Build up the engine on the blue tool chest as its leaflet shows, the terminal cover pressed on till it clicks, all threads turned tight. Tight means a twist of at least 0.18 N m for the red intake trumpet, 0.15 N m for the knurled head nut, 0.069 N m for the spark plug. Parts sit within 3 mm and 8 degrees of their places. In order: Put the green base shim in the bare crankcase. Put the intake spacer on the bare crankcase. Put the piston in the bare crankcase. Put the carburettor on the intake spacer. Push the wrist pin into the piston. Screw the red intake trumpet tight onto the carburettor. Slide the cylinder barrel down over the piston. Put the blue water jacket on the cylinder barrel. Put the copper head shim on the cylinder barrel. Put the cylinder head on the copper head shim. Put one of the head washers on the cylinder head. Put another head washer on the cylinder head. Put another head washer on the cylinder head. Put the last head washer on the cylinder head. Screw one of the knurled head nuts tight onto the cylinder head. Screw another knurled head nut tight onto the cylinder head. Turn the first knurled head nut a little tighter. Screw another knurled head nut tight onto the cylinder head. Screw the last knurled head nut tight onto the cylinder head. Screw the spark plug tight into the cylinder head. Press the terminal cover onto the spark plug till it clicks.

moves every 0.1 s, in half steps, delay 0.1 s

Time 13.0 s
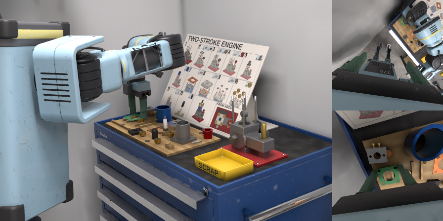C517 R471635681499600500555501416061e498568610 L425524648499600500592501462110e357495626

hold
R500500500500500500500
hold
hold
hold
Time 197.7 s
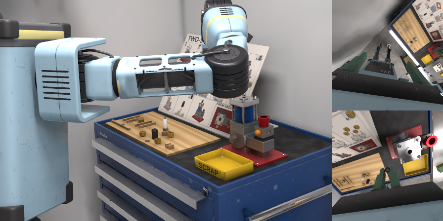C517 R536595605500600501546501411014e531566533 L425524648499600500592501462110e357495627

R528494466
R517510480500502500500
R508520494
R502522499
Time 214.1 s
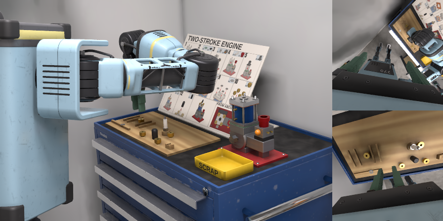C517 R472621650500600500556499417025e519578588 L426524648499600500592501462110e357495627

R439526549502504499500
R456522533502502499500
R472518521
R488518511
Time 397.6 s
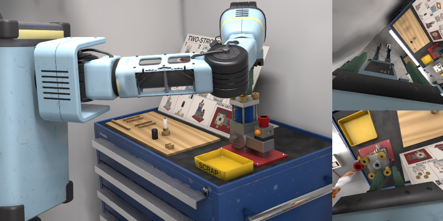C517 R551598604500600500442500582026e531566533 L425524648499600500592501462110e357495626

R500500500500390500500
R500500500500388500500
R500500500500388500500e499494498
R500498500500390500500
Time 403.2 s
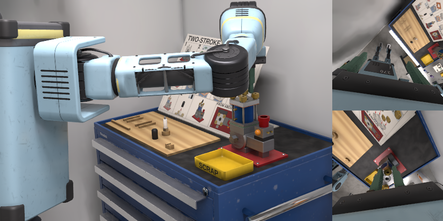C517 R551598604500600501599500512026e531565533 L425524648499600500592501462110e356495626

R502500499498498501500
R502500499500462500500
R500502500500418500500
R500502500499394498500
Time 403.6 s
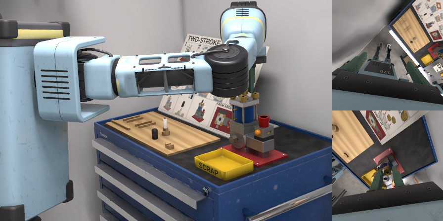C517 R551598604500600501595500531026e531565533 L425524648499600500592501462110e356495626

R500500500500390500500
R500498500500390500500
R500500500500390500500
R500500500500390500500
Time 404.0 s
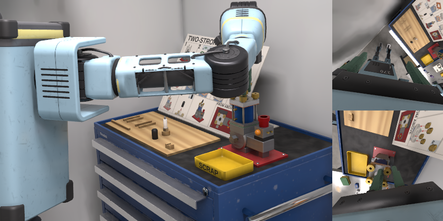C517 R551598604500600500541500591026e531566533 L425524648499600500592501462110e356495626

R500500500500390500500
R500500500502388499500e500494496
R500500500502388499500
R500500500500390500500
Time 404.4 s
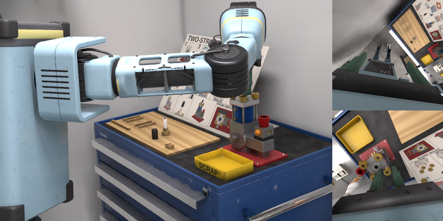C517 R551598604500600500460500592026e531566533 L426524648499600500592501462110e357495626

R500500500500390500500
R500500500500388500500
R500500500500388500500
R500500500500390500500
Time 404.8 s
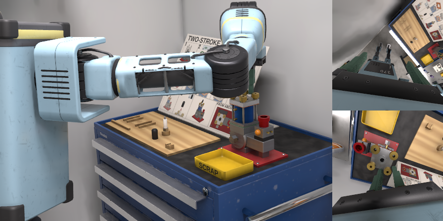C517 R551598604500600500405500532026e531566533 L425524648499600500592501462110e356495626

R500500500500390500500
R500500500500390500500
R500500500500388500500e500494500
R500500500500388500500
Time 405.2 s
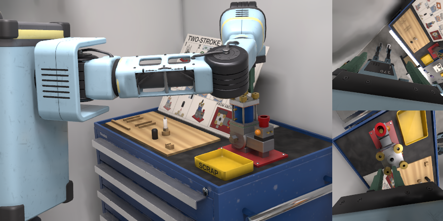C517 R551598604500600500412500452026e531566533 L425524648499600500592501462110e357495626

R500500500500388500500
R500502500500390500500
R500500500500390500500
R500500500500388500500
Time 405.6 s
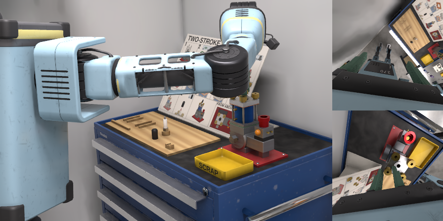C517 R551598604500600500477500403026e531566533 L425524648499600500592501462110e356495626

R500500500500388500500
R500500500500390500500
R500500500500392500500
R500500500500426500500
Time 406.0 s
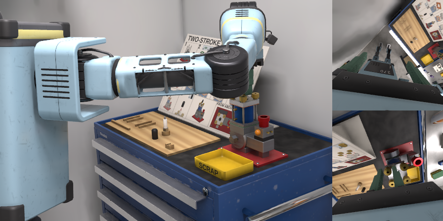C517 R551598604500600500557500418026e531566533 L425524648499600500592501462110e357495626

R500500500500470500500
hold
hold
R500500500500500500483
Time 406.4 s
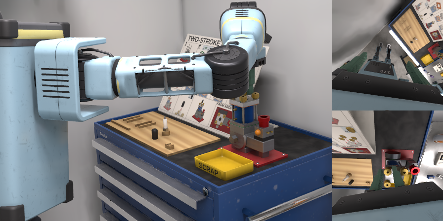C517 R551598604500600500574500433026e531566533 L425524648499600500592501462110e356495626

hold
hold
hold
R500500500500518500500
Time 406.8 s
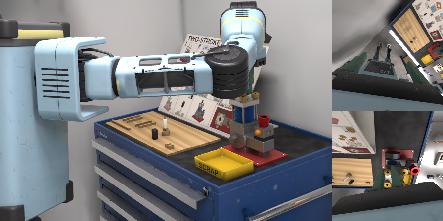C517 R551598604500600500574500433018e531566533 L425524647499600500592501462110e357495626

R500500500500560500500e500494500
R500500500500596500500
R500500500500608500500
R500500500500610500500
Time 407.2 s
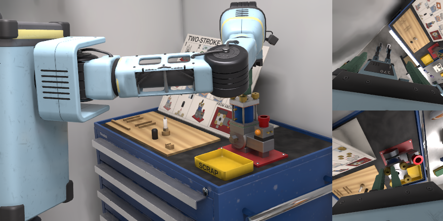C517 R551598604500600500532500405018e531565533 L425524647499600500592501462110e356495626

R500500500500612500500
R498500501500612500500
R499500503500610500500
R499500503500610500500
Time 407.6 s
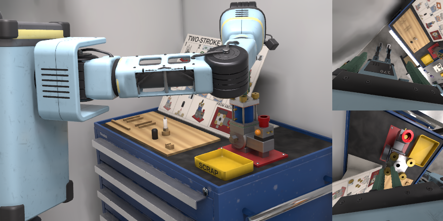C517 R551598604500600500451500413018e531566533 L426524648499600500592501462110e356495626

R501500502500610500500e500494500
R501500502500610500500
R501500502500612500500
R501500502500612500500
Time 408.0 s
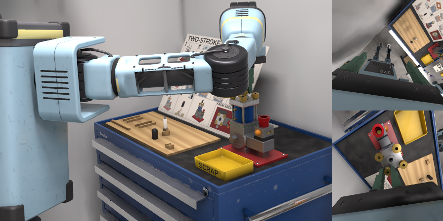C517 R551598603500600500403500477018e531565533 L425524647499600500592501462110e356495626

R501500502500610500500
R501500502500610500500
R501500502500612500500
R501500502500612500500
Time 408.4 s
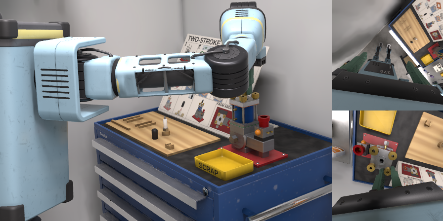C517 R551598603500600500417500556018e531566533 L425524647499600500592501462110e356495626

R501500502500612500500
R501500502500610500500
R501500502500610500500e500494500
R501500502500612500500
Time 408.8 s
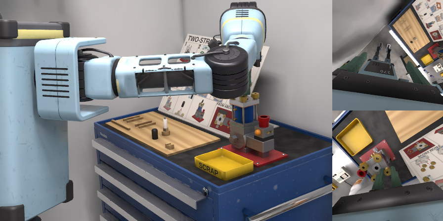C517 R551598604500600500487500599018e531566533 L425524647499600500592501462110e356495626

R501500502500612500500
R501500502500610500500
R501500502500610500500
R501500502500612500500
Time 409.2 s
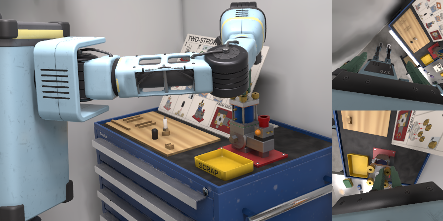C517 R551599604500600500564500576018e531566533 L425524647499600500592501462110e356495626

R501500502500610500500
R500500500500592500500
R500500500500552500500
hold
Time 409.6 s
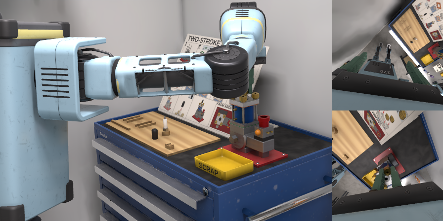C517 R551599604500600500599500515018e531566533 L426524648499600500592501462110e356495626

hold
R500500500500500500510
R500500500500500500508
hold
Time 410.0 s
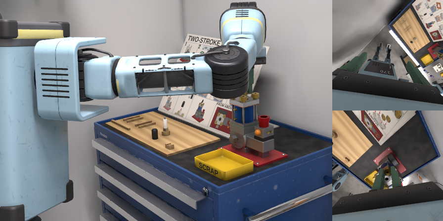C517 R551599604500600500599500512025e531566533 L425524648499600500592501462110e356495626

hold
R500500500500496500500
R500500500500462500500
R500500500500418500500e501494502
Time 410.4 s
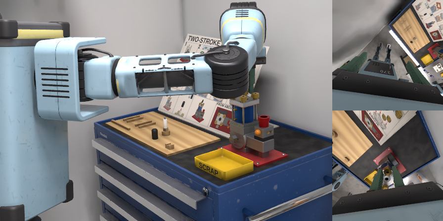C517 R551599604500600500599500517026e531566533 L425524648499600500592501462110e356495626

R500500500500396500500
R500500500500390500500
R500500500500390500500
R500500500500390500500
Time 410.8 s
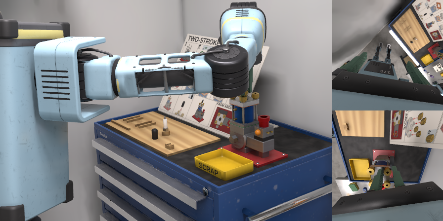C517 R551599604500600500559500581026e531566533 L425524648499600500592501462110e357495626

R500500500500388500500
R500500500500388500500
R500500500502390499500
R500500500502390499500
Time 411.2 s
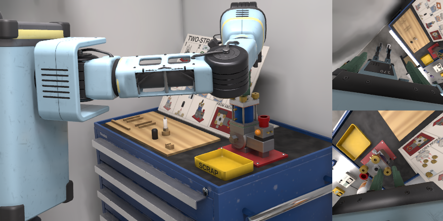C517 R551599604500600500480500598026e531566533 L425524648499600500592501462110e356495626

R500500500500388500500e500494500
R500500500500388500500
R501500502500390500500
R500500500500390500500
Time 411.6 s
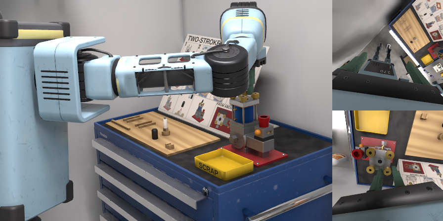C517 R551599604500600500414500551026e531565533 L425524648499600500592501462110e356495626

R500500500500388500500
R500500500500388500500
R500500500500388500500
R500500500502390499500
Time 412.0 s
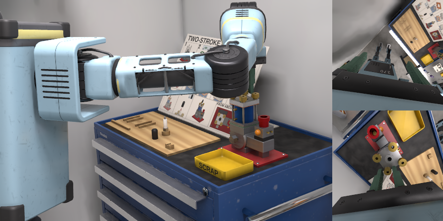C517 R551599604500600500405500470026e531566533 L425524648499600500592501462110e357495626

R500500500502390499500
R500500500500388500500e500494500
R500500500498388501500
R500500500500390500500
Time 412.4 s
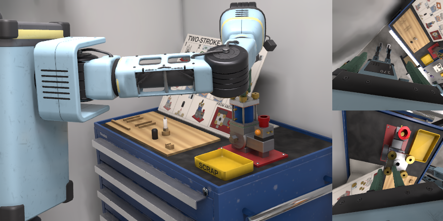C517 R551599604500600500459500409026e531566533 L425524647499600500592501462110e356495626

R500502500500390500500
R500500500500390500500
R500500500500390500500
R500500500500392500500
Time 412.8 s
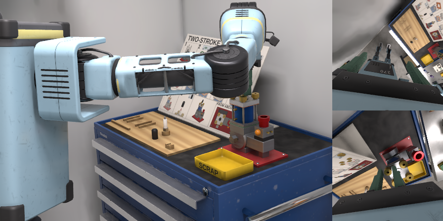C517 R551599604500600500539500408026e531566533 L425524648499600500592501462110e356495626

R500500500500426500500
R500500500500470500500
hold
hold
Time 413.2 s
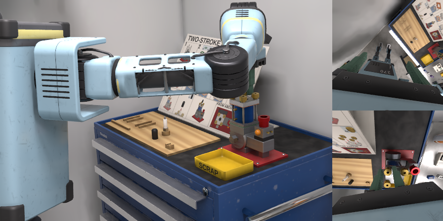C517 R551599604500600500575500434026e531566533 L425524648499600500592501462110e356495626

R500500500500502500483
hold
R500500500500500500500
hold
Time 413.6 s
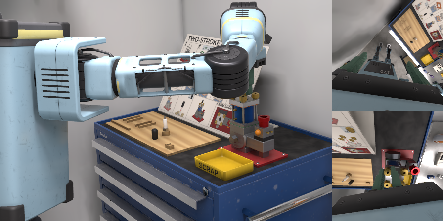C517 R552599604500600500574500433018e531566533 L426524647499600500592501462110e357495626

R500500500500502500500
R500500500500536500500
R500500500500580500500
R500500500500604500500
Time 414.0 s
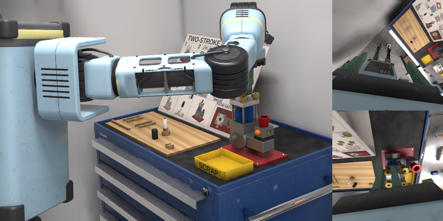C517 R552599604500600500560500420018e531566533 L425524648499600500592501462110e356495626

R498500501500608500500e500494500
R498500501500608500500
R498500501500608500500
R498500501500610500500
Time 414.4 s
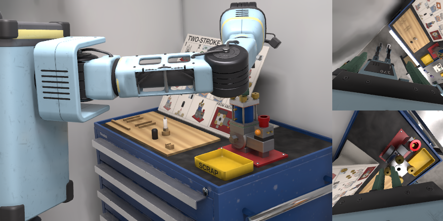C517 R552599604500600500484500401018e531565533 L426524647499600500592501462110e356495626

R498500501500610500500
R499500503500608500500
R499500503500608500500
R499500503500608500500
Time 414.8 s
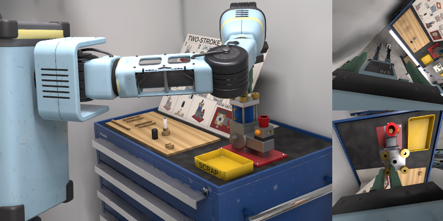C517 R552599603500600500417500445018e531566533 L426524647499600500592501462110e357495626

R499500503500608500500
R499500503500610500500e500494500
R499500503502608499500
R501500502502608499500
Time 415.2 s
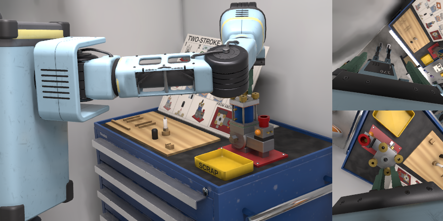C517 R551599603500600500403500523018e531566533 L425524647499600500592501462110e356495626

R501500502500606500500
R501500502500584500500
R501500502500554500500
R501500502500536500500
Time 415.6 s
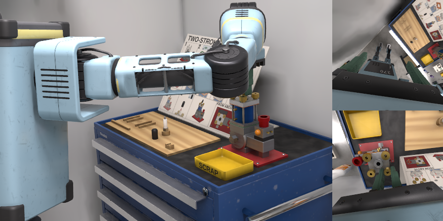C517 R551599603500600500439500580018e531566533 L425524647499600500592501462110e356495626

R501500502500532500500
R501500502500522500500
hold
hold
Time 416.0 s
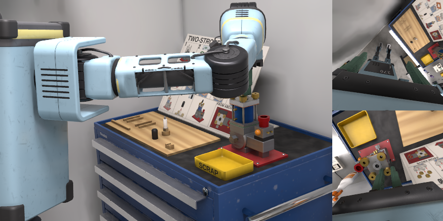C517 R551599603500600500456500590018e531566533 L425524647499600500592501462110e356495626

R501500502500518500500
R501500502500536500500
R501500502500544500500
R501500502500542500500
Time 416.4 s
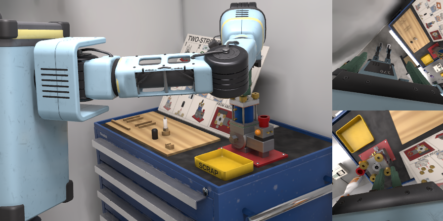C517 R551599604500600500472500596018e531566533 L425524647499600500592501462110e356495626

R501500502500526500500
hold
hold
R501500502500514500500
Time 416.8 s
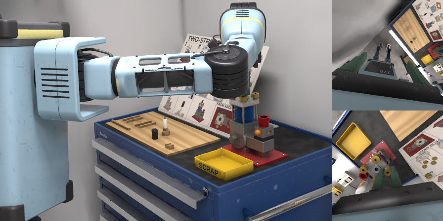C517 R551599604500600500487500599018e531566533 L425524647499600500592501462110e356495626

R501500502500526500500
R501500502500520500500
hold
hold
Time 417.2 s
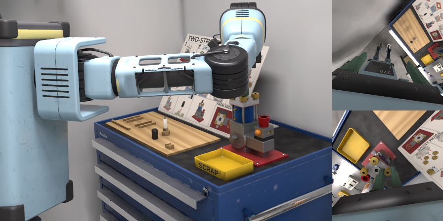C517 R551599604500600500499500600018e531566533 L425524647499600500592501462110e356495626

R501500502500502500510
R501500502500502500509
hold
R501500502500500500500
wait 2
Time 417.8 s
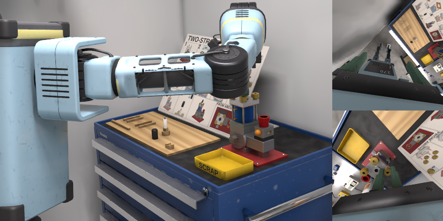C517 R551599604500600500500500600023e531566533 L425524647499600500592501462110e356495626

hold
hold
R500480500
R498462501500498500500
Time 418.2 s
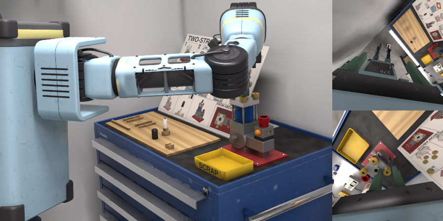C517 R551598604500600500500500600027e531566533 L425524647499600500592501462110e356495626

R491460505500488500500
R480468510500476500500e502488513
R462486522500456500500e502490517
R447504532500438500500
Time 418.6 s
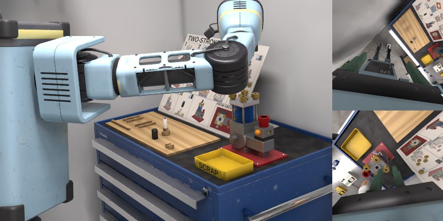C517 R548591605500600500487500599027e531564535 L426524648499600500592501462110e357495626

R439516535500428500500
R437522534500426500497
R438524536500426500500
R441526534500428500500
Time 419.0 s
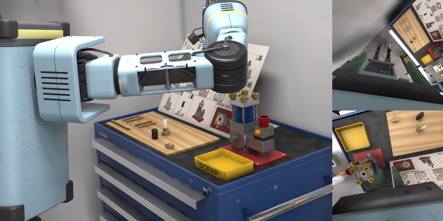C517 R535594613500600500437500578024e532565540 L425524648499600500592501462110e357495626

R440530533500428500500
R440530533500426500500
R441530534500426500500e500504531
R441530534501426502500
